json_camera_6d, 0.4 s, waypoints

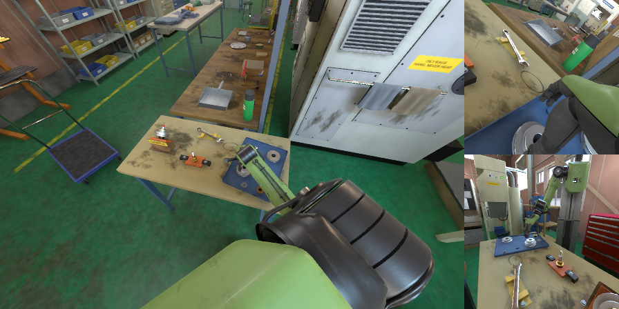R 38 34 811, -1 59 81, -3 -81 59, 87, tips 15 -4 125, 24 98 125, 7 98 125, -10 40 66. Base. Head -32 54. Camera 1614, 0 -59 -80
{"arm": {"position": [0.038, 0.034, 0.811], "rotation": [-0.999, 0.023, -0.024, -0.033, -0.807, 0.590], "gripper": 0.087, "thumb": [0.015, -0.004, 0.125], "index": [0.024, 0.098, 0.125], "middle": [0.007, 0.098, 0.125], "ring": [-0.010, 0.040, 0.066]}, "base": [0.000, 0.000, 0.000], "head": [-0.559, 0.935]}

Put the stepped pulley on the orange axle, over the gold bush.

{"arm": {"position": [0.066, 0.040, 0.810], "rotation": [-0.999, -0.035, 0.030, 0.046, -0.806, 0.590], "gripper": 0.087, "thumb": [0.015, -0.004, 0.125], "index": [0.024, 0.098, 0.125], "middle": [0.007, 0.098, 0.125], "ring": [-0.010, 0.040, 0.065]}, "base": [0.000, 0.000, 0.000], "head": [-0.553, 0.936]}
